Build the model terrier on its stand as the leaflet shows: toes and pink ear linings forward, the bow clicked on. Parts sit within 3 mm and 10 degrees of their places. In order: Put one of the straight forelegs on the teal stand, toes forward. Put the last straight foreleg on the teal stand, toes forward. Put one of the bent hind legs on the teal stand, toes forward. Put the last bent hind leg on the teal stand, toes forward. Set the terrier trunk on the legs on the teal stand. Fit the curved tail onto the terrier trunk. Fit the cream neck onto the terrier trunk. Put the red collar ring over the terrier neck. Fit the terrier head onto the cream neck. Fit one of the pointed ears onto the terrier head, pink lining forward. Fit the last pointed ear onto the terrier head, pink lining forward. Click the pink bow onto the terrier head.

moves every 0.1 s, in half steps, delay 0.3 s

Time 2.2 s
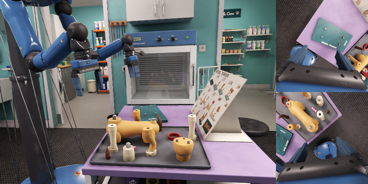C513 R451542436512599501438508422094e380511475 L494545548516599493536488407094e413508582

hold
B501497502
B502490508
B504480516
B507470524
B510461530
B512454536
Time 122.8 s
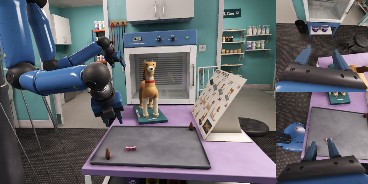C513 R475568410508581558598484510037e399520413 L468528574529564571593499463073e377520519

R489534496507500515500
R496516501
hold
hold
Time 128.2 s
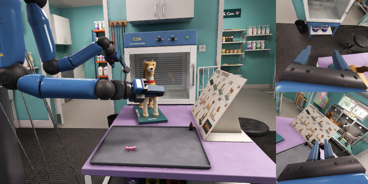C513 R526541440594510531530434431017e393520413 L468528574529564571593499463073e377520519

R520452553528522500500
R515454554529520505500
R511458552529520507500
R509462552529520510500
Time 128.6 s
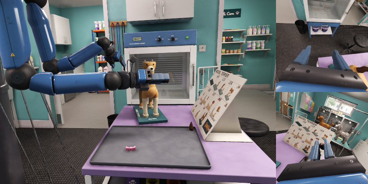C513 R531531450598502517516448416017e398520414 L468528574529564571593499463073e377520519

R504464553528518513500
R501466556528518516500
R497470554528516519500
R494472553526516520500
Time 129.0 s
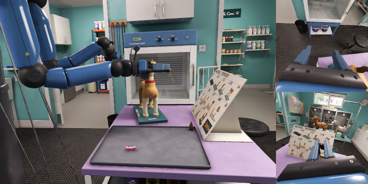C513 R534521463600506501503472404017e409519421 L468528574529564571593499463073e377520519

R493476552524514524500
R491478553523514525500
R487478554521512526500
R484480554521510529500
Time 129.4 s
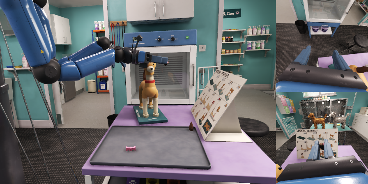C513 R534515474598519492494490401017e415518428 L468528574529564571593499463073e377520519

R484482554518510532500
R481486553514510533500
R480486555512508534500
R477488557509506537500
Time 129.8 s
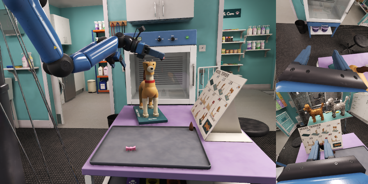C513 R531511486591540488485505401017e424513439 L468528574529564571593499463073e377520519

R475492564503502536500
R471498567499500534500
R476508550494498525500
R487516528494498515500
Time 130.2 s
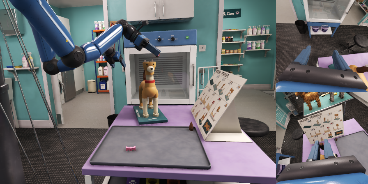C513 R527508498577563488477508403017e433505452 L468528574529564571593499463073e377520519

R493514511496498508500
hold
hold
hold
